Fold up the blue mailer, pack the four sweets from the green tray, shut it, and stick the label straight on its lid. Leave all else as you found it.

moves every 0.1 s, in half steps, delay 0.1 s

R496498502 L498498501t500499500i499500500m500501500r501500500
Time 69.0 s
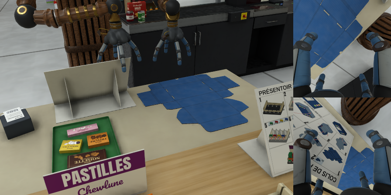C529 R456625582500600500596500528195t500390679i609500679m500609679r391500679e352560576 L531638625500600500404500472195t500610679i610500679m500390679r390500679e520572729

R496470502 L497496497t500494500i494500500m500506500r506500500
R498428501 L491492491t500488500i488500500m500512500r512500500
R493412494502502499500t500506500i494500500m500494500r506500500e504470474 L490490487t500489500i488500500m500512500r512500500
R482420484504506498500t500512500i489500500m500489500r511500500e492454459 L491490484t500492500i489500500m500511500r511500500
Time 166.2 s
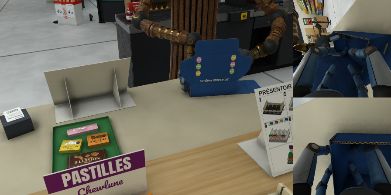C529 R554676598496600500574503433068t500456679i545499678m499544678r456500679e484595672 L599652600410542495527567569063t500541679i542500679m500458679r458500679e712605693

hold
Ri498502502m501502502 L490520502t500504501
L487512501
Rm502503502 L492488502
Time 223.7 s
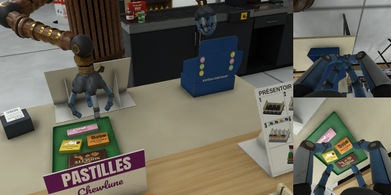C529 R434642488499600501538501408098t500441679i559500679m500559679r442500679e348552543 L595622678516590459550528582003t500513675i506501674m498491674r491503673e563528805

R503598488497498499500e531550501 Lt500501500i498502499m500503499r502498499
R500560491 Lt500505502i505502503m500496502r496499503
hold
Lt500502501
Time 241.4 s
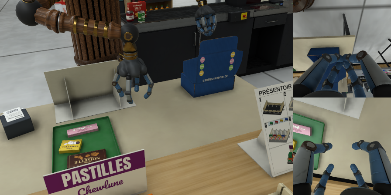C529 R473642517500600500598500480093t500444679i556500679m500556679r444500679e375548533 L595622678516590459550528582007t500516675i507502675m498489675r491504675e562528805

R410516447498490501500 Lt500502501
R409516449498490501500e442498518 Lt500494497i491500495m501510495r509499495
R409516449500490500500e445496519 Lt500481489i474499482m500527482r527499482
R410516447500490500500e449498519 Lt500472480i461499467m500539467r539499467
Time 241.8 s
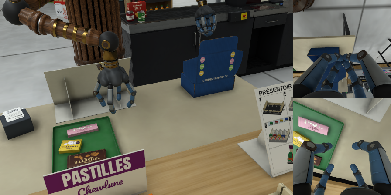C529 R454646505500600500599500489093t500444679i556500679m500556679r444500679e360547537 L595622678516590459550528582007t500516676i508503675m499489675r490503675e563528805

R411518449500490500500e456498518 Lt500479486i470499476m500530476r530499476
R411518449498490501500 Lt500486491i478500484m500522484r522499484
R411516449498490501500 Lt500492495i486500491m500514491r514500491
R409518449500490500500 Lt500498498i494501497m499506497r505500497
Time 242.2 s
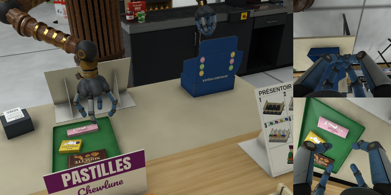C529 R434650493500600500600500497093t500444679i556500679m500556679r444500679e349547542 L595622678516590459550528582004t500515675i507503674m499491674r492503674e563528805

R411526450500492500500e473508517 Lt500504501i503501502m499497502r497500502
R417534452498496501500e482510513 Lm499497502r497500502
R419542453498498501500e488520512 Lt500502501
R429542460e493524510 Lt500494497i492501495m499508495r508500495
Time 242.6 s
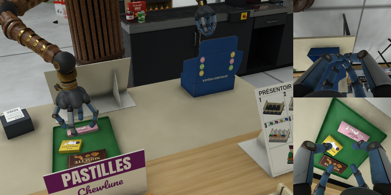C529 R415657482500600501600500502093t500444679i556500679m500556679r444500679e342549546 L595622678516590459550528582012t500519676i509503676m498488676r489504677e563528805

R457524478 Lt500481489i475500481m500526481r526499481
R487506495 Lt500472480i463500466m500538466r538499466
Lt500479486i471500476m500529476r530499476
Lt500486491i479499484m500521484r521499484
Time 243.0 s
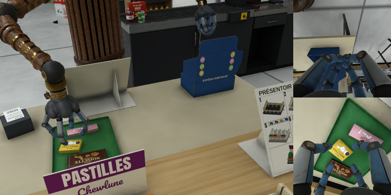C529 R407662477500600501600500503093t500444679i556500679m500556679r444500679e340553548 L595622678516590459550528582003t500515675i506503674m498492673r492504674e563528804

Lt500492495i487499491m501513491r513500491
Lt500498498i495499497m501504497r505500497
Lt500504501i504499502m501496502r497501502
R501498502 Lt500504501i504499502m500496502r496501502
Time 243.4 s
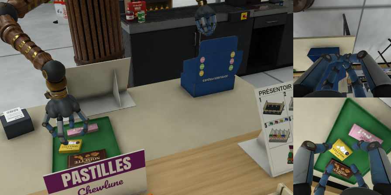C529 R407662477500600500600500502093t500444679i556500679m500556679r444500679e340553548 L595622678516590459550528582008t500517675i507503674m499490674r491504675e563528804

Lt500502501
Lt500493497i492499495m500508495r509499495
Lt500480490i474499482m501526482r527498482
Lt500473482i464499469m501536469r537499469
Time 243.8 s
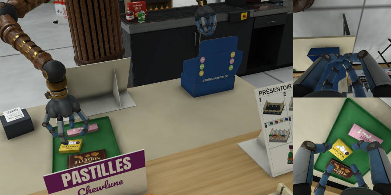C529 R407662477500600500600500502093t500444679i556500679m500556679r444500679e340552548 L595622678516590459550528582008t500517675i508502674m498489674r491504675e563528804

Lt500481488i473500479m501527479r528499478
Lt500488492i481500487m501519487r520499486
Lt500494496i490500493m500511493r512499492
Lt500500499i498501499m500502499r503498498
Lt500504502i504501503m500496503r497498502
Li504501502r497498502
Lt500502501m500498501
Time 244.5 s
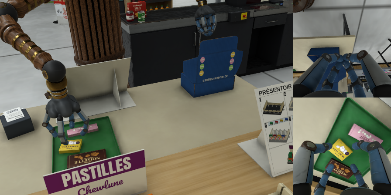C529 R407662477500600500600500502093t500444679i556500679m500556679r444500679e340552548 L595622678516590459550528582009t500518676i508503675m498489675r490503676e563528804

R498514501 Lt500490494i486500491m500514490r513499491
R497546499 Lt500477486i469499477m500530476r530499477
R498562501500498500500 Lt500472480i462499466m500537466r537499466
R498548501 Lt500479486i469500475m500530475r530499475
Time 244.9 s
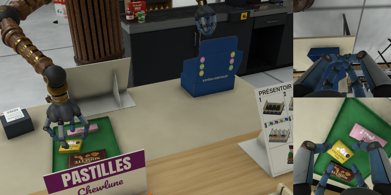C529 R407669477500600501600500503093t500444679i556500679m500556679r444500679e342556548 L595622678516590459550528582004t500514674i506502674m499490674r492503674e563528804

R498528501e512512497 Lt500486490i477500482m500522483r522500483
R499520503 Lt500491495i484499490m501515490r515500490
R499514503 Lt500497498i492499496m501507496r507500496
R499508503 Lt500503501i501498501m501499501r498501501
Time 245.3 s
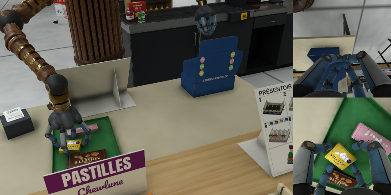C529 R407676477500600500600500503093t500444679i556500679m500556679r444500679e344560548 L595622678516590459550528582005t500515675i507502674m499490674r492503674e563528804

Lt500505501i504499502m501497502r495501502
Rt500506500i495500500m500495500r504500501
Lt500498499i497499498m501504498r503500498
Rt500506499i495500500m500495500r505500500 Lt500484491i479499484m501522484r523499484
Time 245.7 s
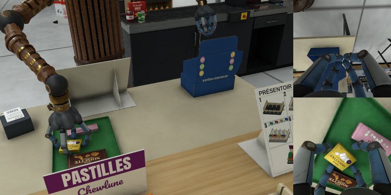C529 R407676477500600500600500503091t500445679i556500679m500556679r444500679e345561548 L595622678516590459550528582013t500520676i510502676m499487676r488504676e563528804

Rt500506500i495500500m500495500r506500500 Lt500473483i465499469m501535470r537499470
Rt500501500i495500500m500499500 Lt500475483i467498470m501533470r534499471
Ri495500500r505500500 Lt500483489i474499480m501526480r526499480
Ri495500500r505500500 Lt500489493i482500487m500519487r519499487
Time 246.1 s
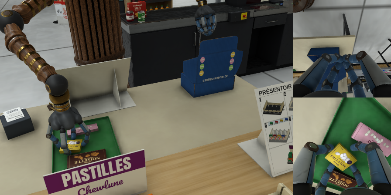C529 R407676477500600500600500503082t500450679i549500679m499552679r450500679e344561548 L595622678516590459550528582003t500514674i507501673m499491673r492503673e563528804

Ri495500500r501500500 Lt500495496i490500493m500511493r511498493
Ri495500500 Lt500501500i498501499m500503499r503498499
Ri495500500 Lt500505502i505501503m500496503r495498503
Ri495500500 Li505501503
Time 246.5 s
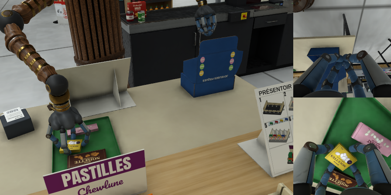C529 R407676477500600500600500503083t500450679i543500679m500552679r451500679e344561548 L595622678516590459550528582008t500517675i508502675m499489675r491503675e563528804

Ri495500500
Ri495500500 Lt500490495i486500491m500514491r513499492
Ri495500500 Lt500478486i469499476m500532476r530500477
Rt500503499i498500499m501497499r503500499 Lt500472481i462499466m500539466r538499467
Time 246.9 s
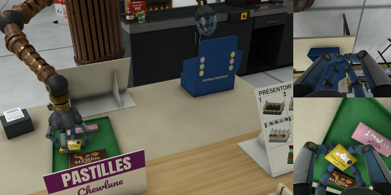C529 R407676477500600500600500503083t500449679i538500679m499552679r451500679e344561548 L595622678516590459550528582006t500515675i508502674m499489674r491502674e563528804

Rt500507498i493500497m501492498r509500498 Lt500480486i469499475m499531475r530499475
Rt500510497i489500495m501486496r514500496 Lt500486491i477499483m500523483r522499483
Rt500511497i487500495m500485496r515500496 Lt500492495i485498490m500515490r514500490
Rt500510497 Lt500498498i493498496m500507495r506500496
Lt500503501i501498501m499499501r498501501
Lt500505502i504499503m499496502r495501503
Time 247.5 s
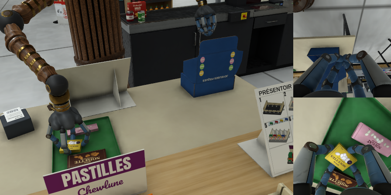C529 R407676477500600500600500503080t500451679i537500678m500551678r452500679e344561548 L595622678516590459550528582007t500516675i508502674m499489674r491502674e563528804

hold
R499498503 Lt500497499i497499498m500504498r503500498
R499490503 Lt500483491i478499484m501524484r523499484
R498476501 Lt500473483i463499469m501538470r537499470
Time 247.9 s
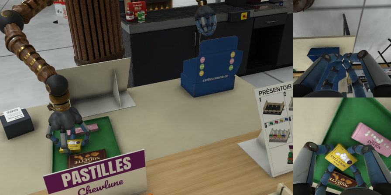C529 R407676477500600500600500503080t500451679i537500678m500551678r453500679e344561548 L595622678516590459550528582009t500517675i509501675m499488675r489503675e563528804

R498460501 Lt500476483i465499470m501536470r535499471
R499446503 Lt500482488i473499478m500528478r527498479
R499438503e488464497 Lt500488492i481500486m500520486r519498486
R499448503e493466494 Lt500494496i489500492m500512492r511498493
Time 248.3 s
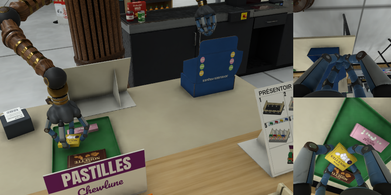C529 R407667477500600500600500503080t500451679i537500678m500551678r453500679e342557548 L595622678516590459550528582003t500514674i507502674m498491674r492503674e563528805

R499474503 Lt500500499i497501498m500504498r503499498
Ri488501495m498486496 Lt500505502i504501503m500496502r496499503
R500500500 Li504501502
Lr497499502
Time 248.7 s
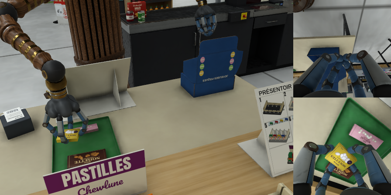C529 R407662477500600500600500503080t500451679i537500678m500551678r452500679e340552548 L595622678516590459550528582011t500518676i509502676m498488676r489503676e563528804

Lt500490495i486500491m500514491r513499491
Lt500477487i469499477m501531477r530499477
Lt500472481i462499467m500538467r538499467
Lt500479486i470499475m501530476r530499476
